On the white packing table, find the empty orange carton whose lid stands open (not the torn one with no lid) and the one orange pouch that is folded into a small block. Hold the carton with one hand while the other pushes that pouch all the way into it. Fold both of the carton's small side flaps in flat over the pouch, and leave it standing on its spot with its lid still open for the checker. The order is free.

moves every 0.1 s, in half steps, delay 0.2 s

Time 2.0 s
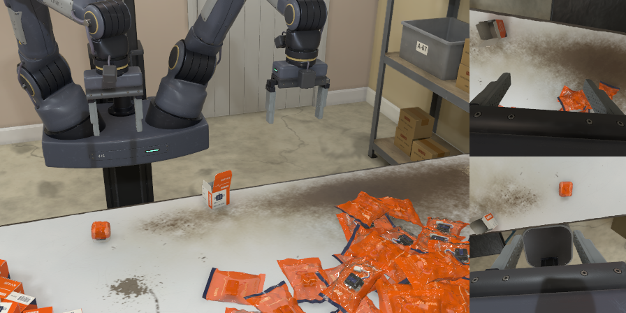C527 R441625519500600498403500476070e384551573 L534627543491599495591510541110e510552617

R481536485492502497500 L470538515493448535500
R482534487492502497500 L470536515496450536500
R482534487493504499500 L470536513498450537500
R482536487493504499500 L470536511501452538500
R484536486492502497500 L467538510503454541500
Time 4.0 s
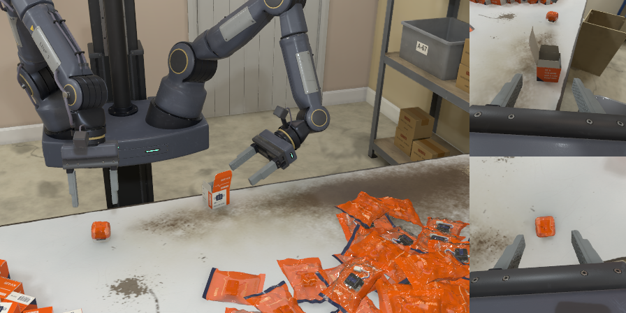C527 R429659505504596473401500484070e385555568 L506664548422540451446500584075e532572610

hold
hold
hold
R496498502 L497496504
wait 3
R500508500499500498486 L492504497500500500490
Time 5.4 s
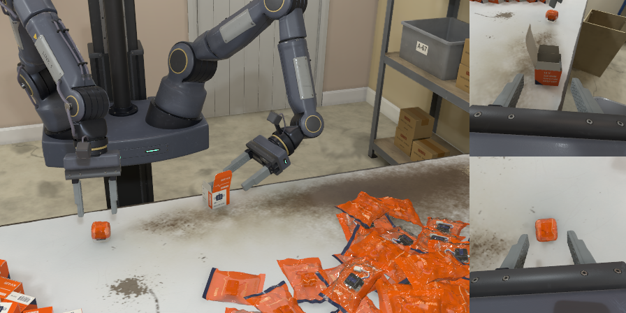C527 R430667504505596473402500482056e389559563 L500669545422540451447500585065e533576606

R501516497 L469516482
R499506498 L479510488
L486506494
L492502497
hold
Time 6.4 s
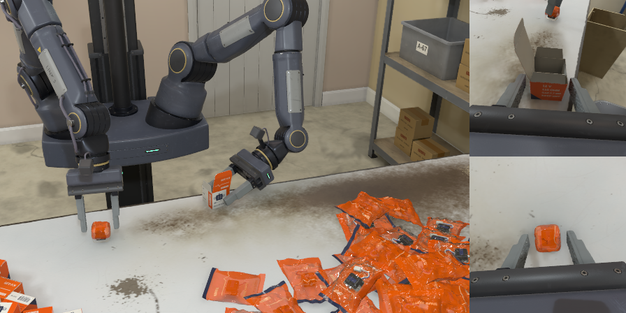C527 R431672503506596472402501482056e391561561 L492674540422540452447500585065e533579601

R498498501500500500460
R498498501500500500490
R498498501500500500490
R498500501500500500492
hold
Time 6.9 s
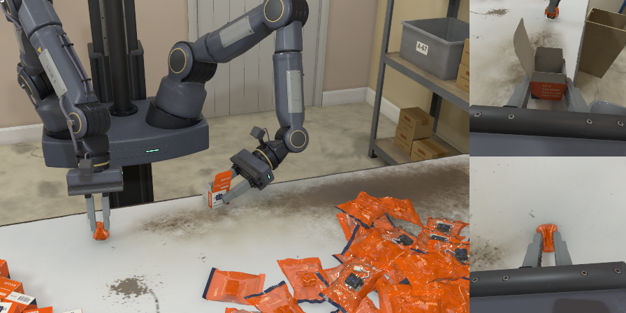C527 R431672502505596473402500482009e391561561 L492674540422540452447500585046e533579601

R499498503500500500495
L498498501
hold
hold
hold
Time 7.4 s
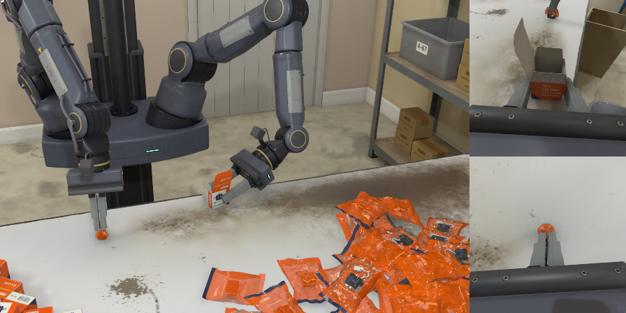C527 R431672503505596473402500482002e391561561 L492674540422540452447500585046e533579601

hold
hold
hold
hold
hold
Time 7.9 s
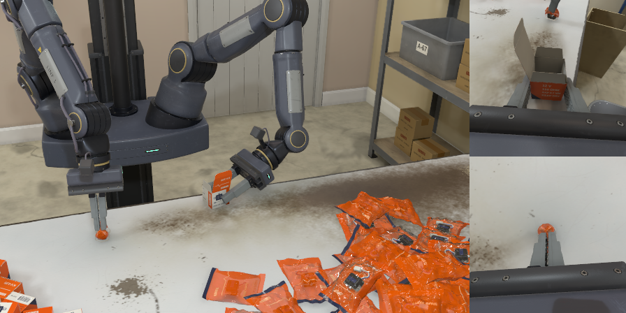C527 R431672503505596473402500482002e391561561 L492674540422540452447500585046e533579601

hold
hold
hold
hold
hold
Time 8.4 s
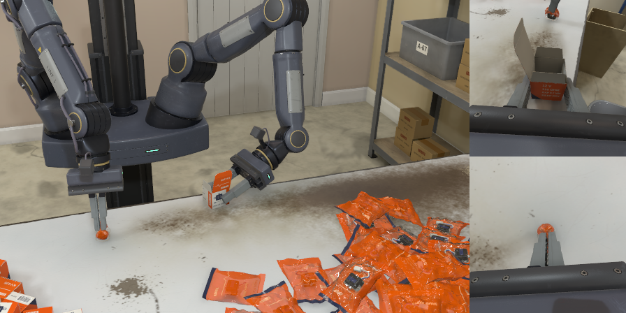C527 R431672503505596473402500482002e391561561 L492674540422540452447500585046e533579601

hold
hold
hold
hold
hold
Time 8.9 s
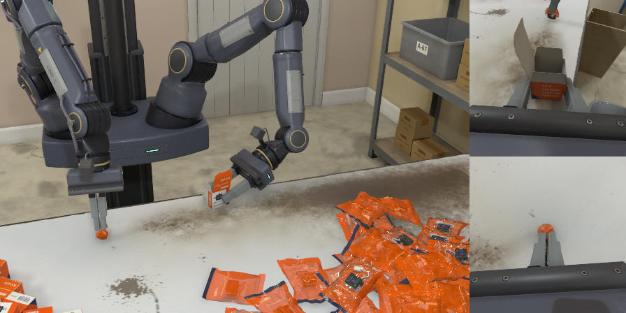C527 R431672503505596473402500482002e391561561 L492674540422540452447500585046e533579601

hold
hold
hold
hold
hold
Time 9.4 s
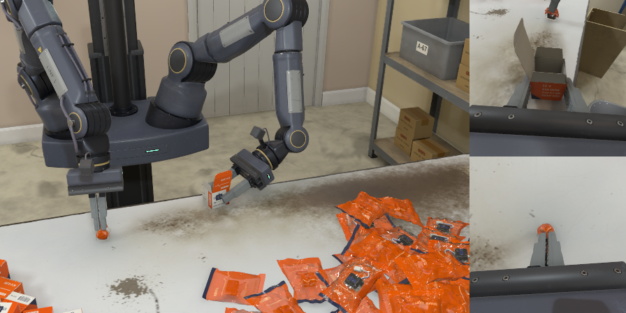C527 R431672503505596473402500482002e391561561 L492674540422540452447500585046e533579601

hold
hold
hold
hold
hold
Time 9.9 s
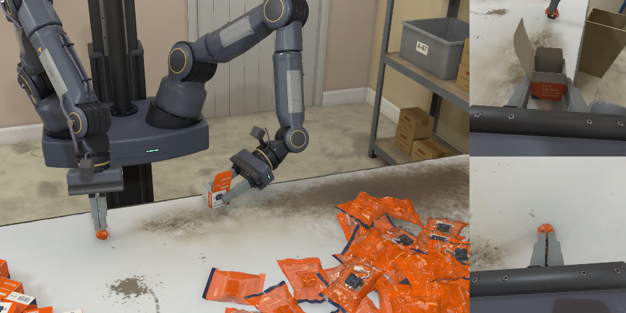C527 R431672503505596473402500482002e391561561 L492674540422540452447500585046e533579601

hold
hold
hold
hold
hold
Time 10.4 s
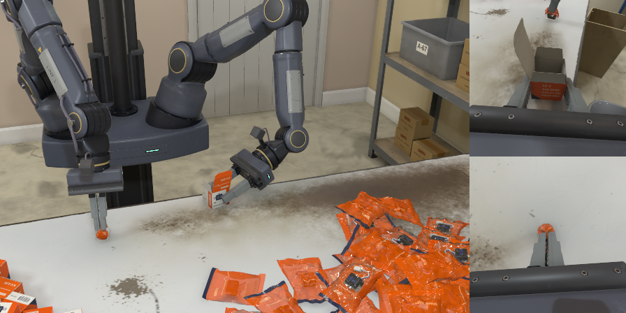C527 R431672503505596473402500482002e391561561 L492674540422540452447500585046e533579601

hold
hold
hold
hold
hold
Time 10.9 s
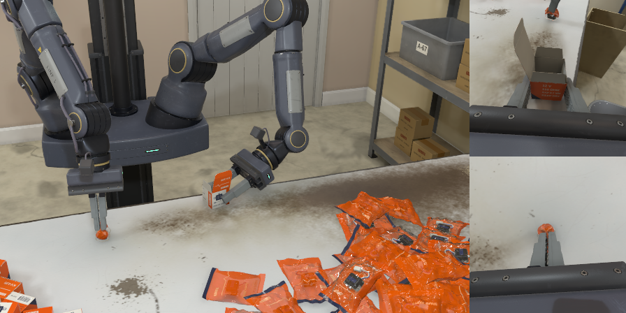C527 R431672503505596473402500482002e391561561 L492674540422540452447500585046e533579601

hold
hold
hold
hold
R498490501
R499478503
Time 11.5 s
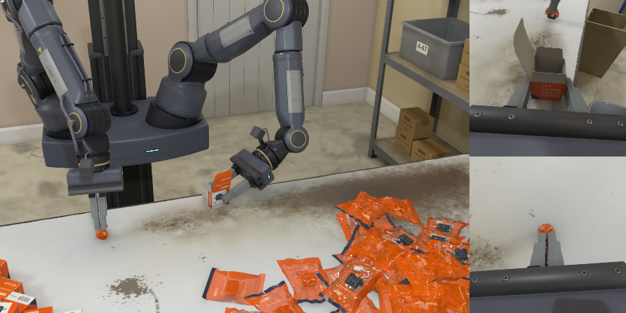C527 R431672503505596473402500482002e391561561 L492674540422540452447500585046e533579601

R509464509499498498500
R523454520500496500500
R544456534500492500500
R562460547500490500500
R573464557502488499500
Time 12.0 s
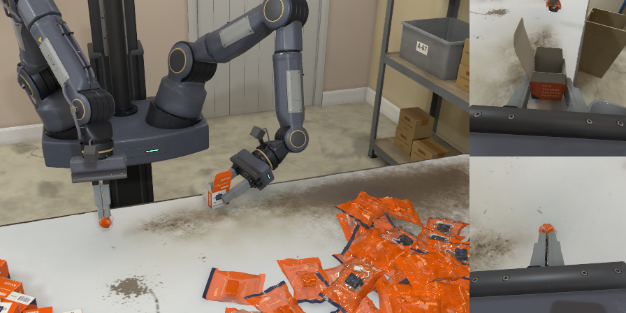C527 R438662508507596473402501478002e390557566 L492674540422540452447500585046e533579601

R579468559502488499500
R581472558500486500500
R582476557500486500500
R587480557500484500500
R588482554500484500500
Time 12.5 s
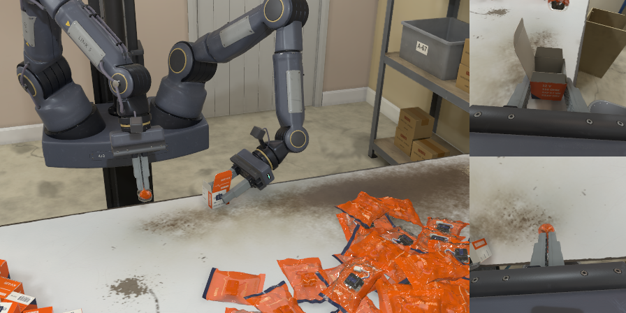C527 R457656521509596474405501467002e398555573 L492674540422540452447500585046e533579601

R589488554500484500500
R593492552500482500500
R588498546500482500500
R580502538499482498500
R561504528499486498500
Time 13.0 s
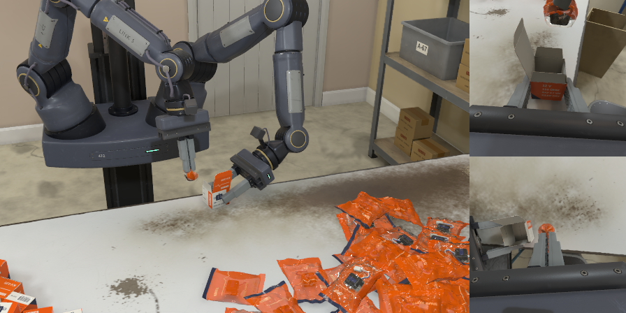C527 R481653535512596476412500453002e411558576 L492674540422540452447500585046e533579601

R538502519499492498500
R518500509499496498500
hold
hold
hold
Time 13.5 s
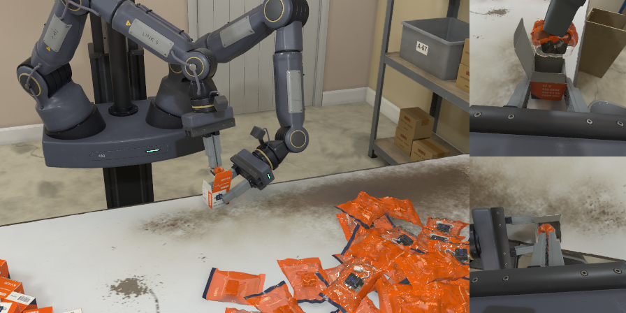C527 R491654539515596477415500447002e417562577 L492674540422540452447500585046e533579601

hold
hold
hold
hold
R498504501
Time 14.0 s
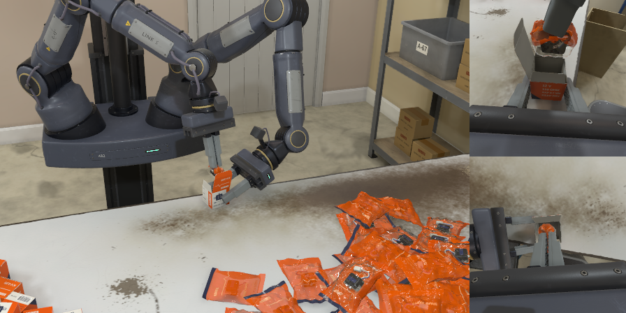C527 R491654539515596477415500447002e417562577 L492674540422540452447500585046e533579601

R498512501501500502500
R496522500e507514487
R497528499
R498534501
R499536503
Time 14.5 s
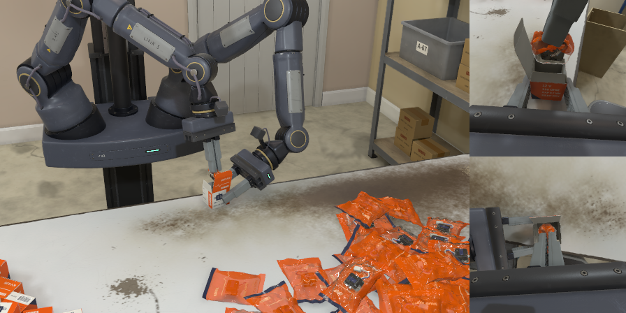C527 R491659539514596477415500447002e418564575 L492674540422540452447500585046e533579601

R496534502
R498534501
R498534501
R496530502
R496522502
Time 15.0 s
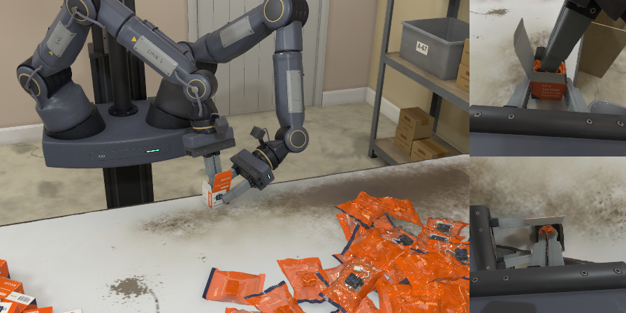C527 R491668539514596477415500447002e422567574 L492674540422540452447500585046e533579601

R498514501500500500511
hold
hold
hold
hold
